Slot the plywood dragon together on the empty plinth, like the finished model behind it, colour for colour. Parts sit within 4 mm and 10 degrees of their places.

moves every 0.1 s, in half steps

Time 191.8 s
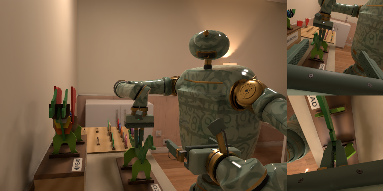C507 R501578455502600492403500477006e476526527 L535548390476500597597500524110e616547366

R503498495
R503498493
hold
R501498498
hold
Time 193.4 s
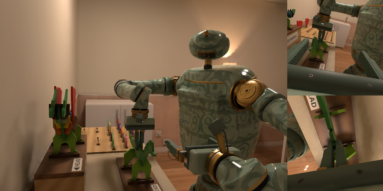C507 R501579453501600497403500476006e477525523 L535548390476500597597500524110e616547366

R501510504
R500516508
R500520508e500520508
R499518506
R501512504
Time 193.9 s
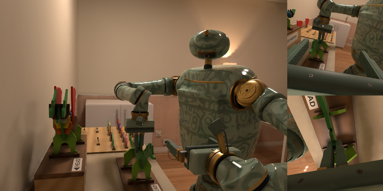C507 R501582454501600497403500477006e477528524 L536548390476500597597500524110e616547366

R501508504
hold
hold
R501504504
R501500504500500500514
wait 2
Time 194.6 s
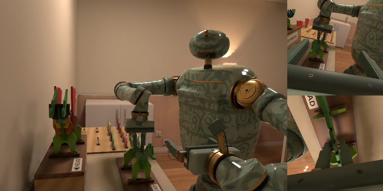C507 R501582454500600497403500477020e477528524 L535548390476500597597500524110e616547366

hold
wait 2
R500494500e500488500 L502494501
R500480500e504458501 L502480501e499494506
R502460501e509430504 L502462501e498482509
R502446501e514418505 L503448503500500502500e496472509
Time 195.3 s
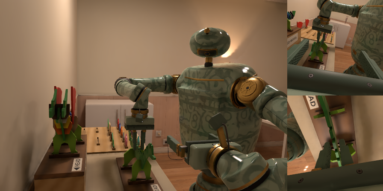C507 R501578454500600497403500476020e478520525 L536544390476500597597500524110e616545367

R500444502e514418505 L503444503e496468509
R498452500e514428505 L500452500e496466509
R500458500e515436503 L500458500e496466507
R500464502e515442503 L500462500e496466507
R500472502e513448501 L500472500e494468508
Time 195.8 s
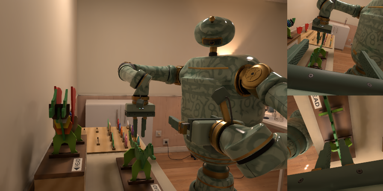C507 R501565454500600497403500477020e481501525 L536532390476500597597501524110e614536369

R500488500e508468500 L498490500500500498500
Re503488497
hold
hold
hold
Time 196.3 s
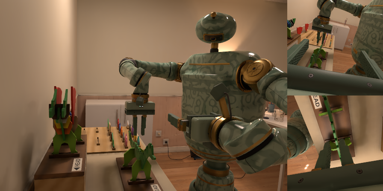C507 R501564454501600497403500476020e483497525 L535531390476500597597500524110e614534369

B500501500
B501509498
B502522495
B503533492
B503537491
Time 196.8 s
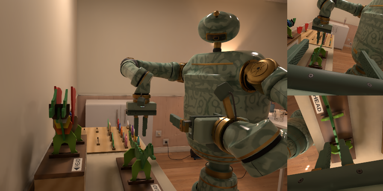C507 R503564448501600496403500478020e486497519 L537530384477500597597500523110e615534362

B503534492
B502524494
B501511497
hold
hold
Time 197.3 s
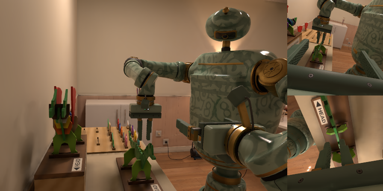C507 R506564440500600497402500479020e490497511 L538531375479500598598500521110e616534352

hold
L501500498
hold
hold
R500494502 L499502504500500500460
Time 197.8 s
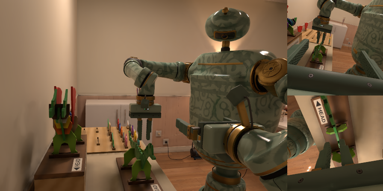C507 R506564440500600497402500479020e490497511 L538531375479500598598500521110e616534352

R500474500 L490516511500500500460
R499458506500502500500 L482530519500500500460
R489472542500512500500 L475538524500500500460
R480498581500522500532 L473538527
R473512603500528498500 L474538529
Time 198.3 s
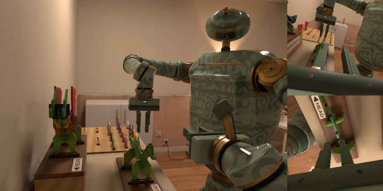C507 R504559448500600496401499487030e488494520 L534538380479500598598500521030e612538354

R473514605501528498500 L475538526
R475514604502528500500 L477540524500498500500
R475514603502530500500 L477540524
R475516604502530500500 L475540524
R475516604502528500500 L473538525
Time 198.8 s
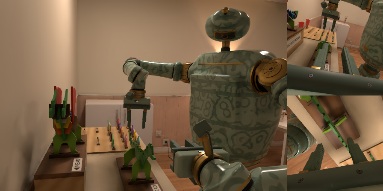C507 R497563475500600497401500514052e487496548 L527549386478500598598500522030e607544357

R477518604502528500500 L475538526
R479518604501528498500 L477538526
R481518603502528500500 L477540524
R482518605502528500500 L475538524
R482518605502528500500 L475538524500498500500
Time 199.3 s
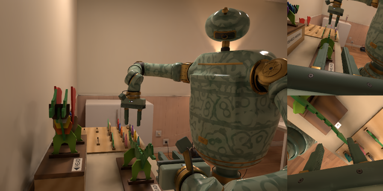C507 R491568503500600497408501539052e498500575 L520559393478500598598500522030e601549362

R483518603502528500500 L475538526
R486518604502528500500 L475540524
R486518604502528500500 L476536522
R486520604502528500500 L485522514
R488520604502528500500 L495508505
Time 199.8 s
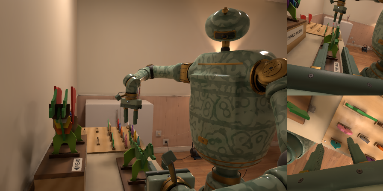C507 R487573530500600498421501561052e516503596 L514568399478499597597500522030e595553366

R489518603502528500500
R489518603502528500500
R488518606500528500500
R490518605500528500500
R492518605502528500500e561506523
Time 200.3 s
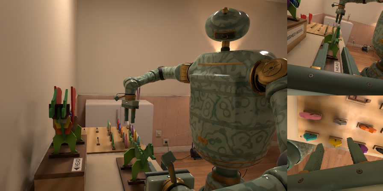C507 R484578558500600498439502579052e536505607 L514568399477500597597500523030e595553366

R492518605502528500500e554510518 Le501502498
R493520602502528500500e545508516
R496522604502528500500e538504514
R498528603502526500500e531504509
R497532601502526501500e524506507
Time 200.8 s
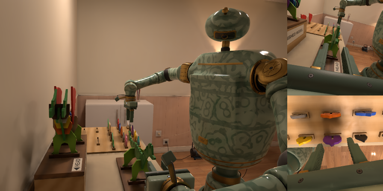C507 R483584585501600498461502592052e547507610 L514568399477499597597500523030e595553366

R497534599502526501500e514506505
R499534593502524500500e507504503
R500530560502516500500
R499522521
R498510500
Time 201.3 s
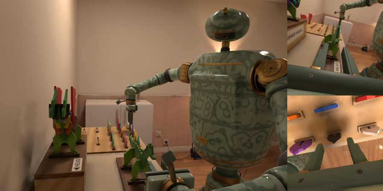C507 R482592603500600499477501597052e548508611 L514568399477500597597500523030e595553366

hold
R502500500
hold
L501498504
L495496524500500502500
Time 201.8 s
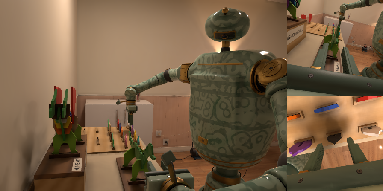C507 R482593603500600499477501597052e548508611 L514568399477499597597500523030e595553366

L492496543
L490498552502500501500
L490498545
L493498530
L496500517
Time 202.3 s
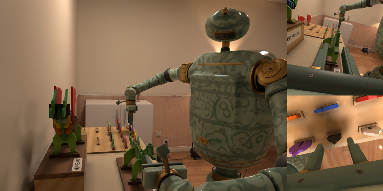C507 R482593603500600499477501597052e548508611 L512567410477498597597501523030e595557369

hold
hold
L501498498500500500470
hold
hold
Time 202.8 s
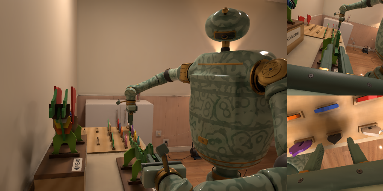C507 R482593603500600499477501597052e548508611 L512567411477498597597501523005e595557370

hold
hold
hold
R500520498500500502500
R499538496
R500544498
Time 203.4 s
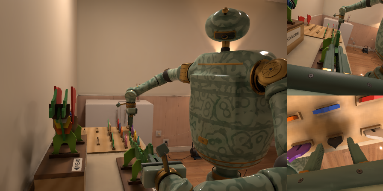C507 R482598603500600500477500597052e546508610 L512567411477498597597501523006e595557370

R500538500
R500526500e483494496
R500514500e489492496
Re496494499
hold
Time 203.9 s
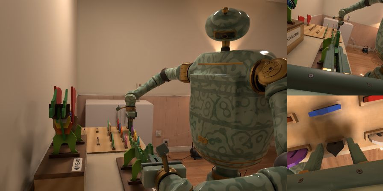C507 R482603603499600500477500597052e542507609 L512567411477498597597501523006e595556370

hold
R502500500500500500460
R502500500500500500460
R502500500500500500460
hold
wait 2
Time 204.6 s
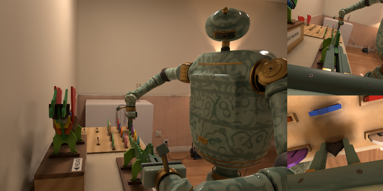C507 R482603603499600500477500597035e542507609 L512567411477498597597501523006e595557370

R500476500
R499450496500498500500
R497434472500488500500
R494428442500476500500
R492428424500470500500 L500500500
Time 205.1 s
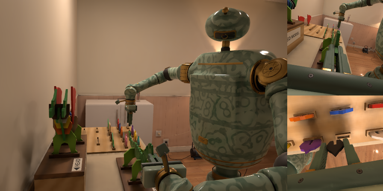C507 R481589595499600500466500594035e547505610 L512567411477498597597501523006e595557370

R493436417500468500500
R496452413500466498500
R497468408500464498500
R497478408498462499500
R499482410498464500500
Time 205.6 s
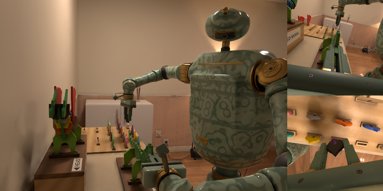C507 R480579572499600499438500578035e541504609 L512567411477498597597501523006e595557370

R501482409498464500500
R504482411500464500500
R504482411500462500500
R505482410500464500500
R508482412500464498500
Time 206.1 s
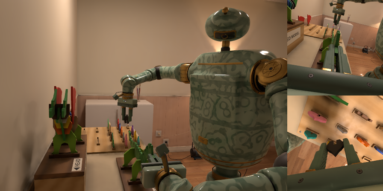C507 R481574548499600500416499554035e528504604 L512567411477498597597501523006e595557370

R510482413500464498500
R510482413498464500500
R512482413498464500500e443494460
R512482413500462500500e439490451
R513482415500462500500e440488444
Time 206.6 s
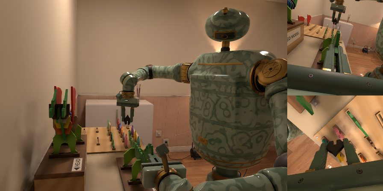C507 R484569525500600500402500522035e512504593 L512567411477498597597501523006e595557370

R517484414498464499500e446492445
R519486415498464500500
R521498415500464500500
R523510416500464500500
R523524416498464500500
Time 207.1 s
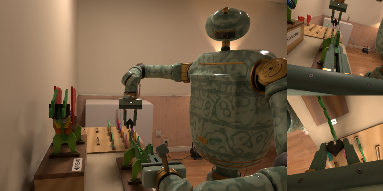C507 R489569502500600500401500489035e498503576 L512567411477498597597501523006e595556370

R523534423498466500500
R515536451500478498500
R506528482
R502514501498500500500
R501504504
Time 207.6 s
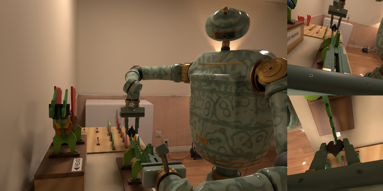C507 R491576494500600499403500476035e492507565 L512567411477498597597501523006e595556370

hold
hold
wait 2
R500502498
R499506494
R501510496
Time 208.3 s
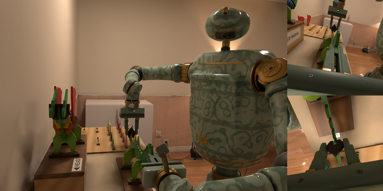C507 R491577493500600499403500476035e492507565 L512567411477498597597501523006e595556370

R502516500
R502518501
R500518502
R500516502
R500514500
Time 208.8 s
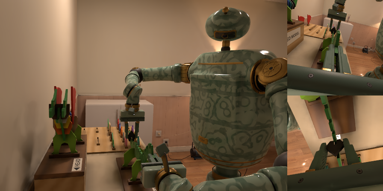C507 R491581493500600499403500476035e492509564 L512567411477498597597501523006e595556370

R500512500500500502500
R498512500
R498518500
R500524502 L500500500500500500500
R500524502
